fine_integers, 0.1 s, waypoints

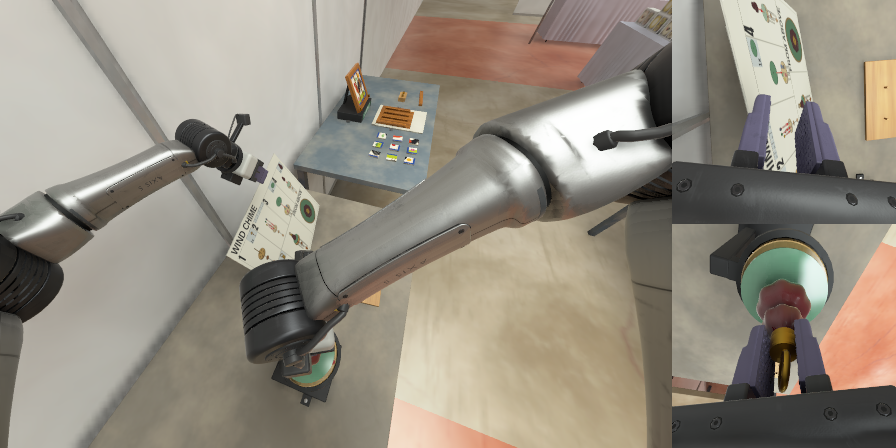R 305 39 355, 0 0 -100, 5 -100 0, 21. L 726 160 353, 46 -30 -84, -54 -84 0, 25. Base. Camera 234 -7 750, 61 -6 -79, -9 -100 0
30512,3866,35526,-31374,-783,-32,2064,72562,16028,35271,27490,-8095,8161,2456,0,0,0

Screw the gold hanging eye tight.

30513,3866,35278,-29728,10136,18,1167,72541,16045,35277,27442,-8227,8166,2547,-17,16,0
